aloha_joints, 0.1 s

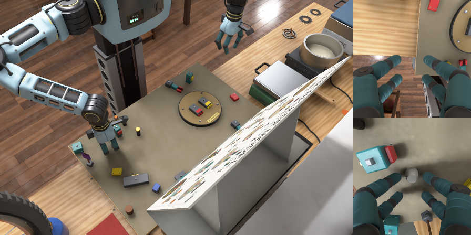R joints 93 91 -122 128 -109 68 -126, 318 -350 896, 0 0 -100, 97 -23 0, 32, tips 19 -24 131, 19 24 131, -19 24 131, -19 -24 131. L joints 108 74 -106 136 -86 87 -26, 343 237 1045, 0 0 -100, 4 -100 0, 34, tips 18 25 131, 19 -25 131, -19 -25 131, -19 25 131. Torso joints 767. Base. Camera 853 -526 1796, -42 40 -81, 67 74 2
[1.877, 1.283, -1.847, 2.375, -1.502, 1.523, -0.457, 0.30, 0.018, 0.025, 0.131, 0.019, -0.025, 0.131, -0.019, -0.025, 0.131, -0.019, 0.025, 0.131, 1.621, 1.594, -2.126, 2.240, -1.902, 1.182, -2.197, 0.29, 0.019, -0.024, 0.131, 0.019, 0.024, 0.131, -0.019, 0.024, 0.131, -0.019, -0.024, 0.131, 0.767, 0.000, 0.000, 0.000]

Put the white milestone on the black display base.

[1.877, 1.283, -1.847, 2.374, -1.502, 1.523, -0.457, 0.30, 0.018, 0.025, 0.131, 0.019, -0.025, 0.131, -0.019, -0.025, 0.131, -0.019, 0.025, 0.131, 1.619, 1.593, -2.127, 2.240, -1.905, 1.178, -2.196, 0.27, 0.019, -0.021, 0.131, 0.019, 0.021, 0.131, -0.019, 0.021, 0.131, -0.019, -0.021, 0.131, 0.767, 0.000, 0.000, 0.000]
